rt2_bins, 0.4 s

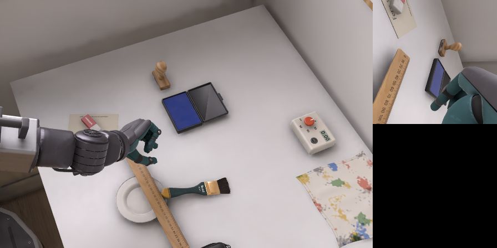R 658 -99 85, 54 -32 -78, 43 90 -7, 9, tips 15 28 121, 15 69 123, 7 36 86, -9 31 78, -18 32 70. Camera 461 -632 1103, 25 48 -84, 91 -41 4

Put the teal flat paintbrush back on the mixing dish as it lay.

0 146 75 121 118 115 170 222 128 128 128 128 126 128 128 128 128 128 128 128 128 128 128
